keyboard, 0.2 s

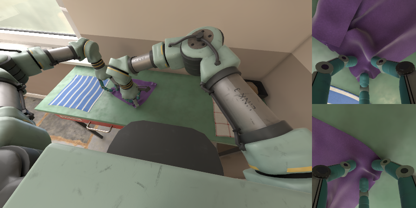R -118 487 348, 8 99 12, -55 14 -83, 34, tips 0 -25 147, 21 12 146, -22 13 147. L -260 486 446, 21 97 -12, 84 -24 -49, 29, tips 0 23 147, 20 -11 146, -20 -11 146. Base. Head 10 56. Camera 1243, 0 83 56, 100 0 0

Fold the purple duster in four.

R> a1 s1 x7 thumb 0 4 0 index -2 -2 1 middle 3 -2 0 L> d1 f1 s1 x7 thumb 0 -4 0 index -3 2 -1 middle 4 2 -1
